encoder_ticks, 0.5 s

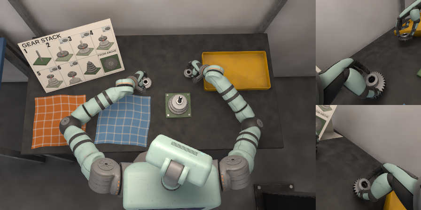R joints 46 39 -30 92 70 -73 55, 588 -138 57, -6 33 -94, 98 19 1, 20, tips 13 17 105, 14 62 106, 6 37 56. L joints 53 47 -52 103 62 -64 78, 542 89 48, -5 -34 -94, -98 17 -1, 29, tips 11 -11 105, 13 -68 106, 6 -36 54. Torso joints 226. Base. Camera 43 64 1399, 27 -3 -96, -3 -100 2
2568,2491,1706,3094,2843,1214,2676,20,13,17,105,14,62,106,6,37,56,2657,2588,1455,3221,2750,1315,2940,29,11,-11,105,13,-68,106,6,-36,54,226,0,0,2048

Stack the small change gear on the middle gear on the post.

2534,2652,1783,3307,3074,1106,2678,5,16,50,92,18,29,92,6,37,53,2673,2598,1461,3236,2777,1293,2951,14,16,-46,94,16,-35,95,6,-37,52,226,0,0,2048
